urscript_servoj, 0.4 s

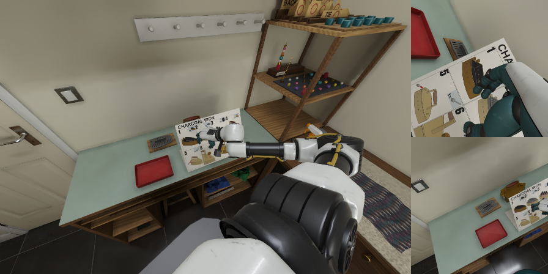R joints -31 72 123 20 -30 35, 416 -374 213, 28 -11 -95, 91 36 22, 44, tips 15 17 124, 24 75 125, 6 77 125, -10 40 66, -22 39 60. Torso joints 457. Base. Camera 50 -59 761, 53 -46 -72, -66 -75 0
servoj([-0.5452, 1.2625, 2.1409, 0.3525, -0.5174, 0.6046])
rq_move(138)
set_thumb([0.015, 0.017, 0.124])
set_index([0.024, 0.075, 0.125])
set_middle([0.006, 0.077, 0.125])
set_ring([-0.010, 0.040, 0.066])
set_little([-0.022, 0.039, 0.060])
set_torso([0.457])
set_base([0.000, 0.000, 0.0000])

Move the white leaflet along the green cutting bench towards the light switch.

servoj([-0.1057, 0.9649, 2.0895, 0.3242, -0.9369, 0.2123])
rq_move(149)
set_thumb([0.015, 0.019, 0.124])
set_middle([0.007, 0.074, 0.125])
set_ring([-0.010, 0.040, 0.067])
set_little([-0.022, 0.039, 0.059])
set_base([0.000, 0.000, 0.0001])
